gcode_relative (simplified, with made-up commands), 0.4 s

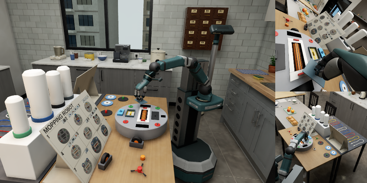R 134 -690 1008, 0 0 -100, 9 -100 0, 1, tips 15 38 124, 24 53 125, 6 54 125. Base. Camera 1098 -1192 1495, -83 41 -37, 44 90 2

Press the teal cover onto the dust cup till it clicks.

G91 G1 X0.0 Y0.0 Z0.0 A0.0 B0.0 C0.0 S0.0
M100 (base) 128.9 -9.9 -9.2
